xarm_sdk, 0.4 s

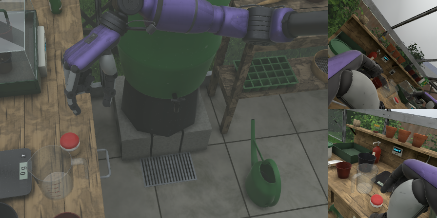R 860 -523 1043, 4 44 -90, 92 33 21, 47, tips 26 31 217, 27 133 219, 11 76 130, -17 70 116, -38 69 104. L 649 78 1117, 13 -99 -6, -99 -13 -3, 168, tips 26 18 216, 37 -182 218, 7 -183 219, -22 -184 213, -49 -181 180. Camera 867 296 2096, -17 -58 -80, -98 19 7
right.set_servo_cartesian([859.8, -523.1, 1042.7, 167.1, -23.2, 114.8])
right.set_gripper_position(238)
right.move_thumb(26.3, 31.1, 217.4)
right.move_index(26.7, 132.8, 219.0)
right.move_middle(10.8, 75.9, 130.4)
right.move_ring(-17.1, 70.3, 115.7)
right.move_little(-37.5, 68.6, 104.3)
left.set_servo_cartesian([649.5, 78.1, 1117.4, -156.4, -86.2, -106.1])
left.set_gripper_position(850)
left.move_thumb(26.3, 18.5, 216.2)
left.move_index(36.9, -182.4, 218.3)
left.move_middle(7.0, -182.9, 219.3)
left.move_ring(-21.9, -184.0, 212.7)
left.move_little(-49.1, -180.8, 180.0)

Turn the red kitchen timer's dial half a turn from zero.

right.set_servo_cartesian([936.5, -514.8, 1004.6, 177.0, -29.1, 102.6])
right.move_thumb(26.2, 31.1, 217.4)
right.move_middle(10.8, 75.9, 130.5)
right.move_ring(-18.0, 70.1, 115.9)
right.move_little(-37.2, 68.7, 104.3)
left.set_servo_cartesian([649.2, 77.3, 1117.7, -153.9, -86.4, -108.9])
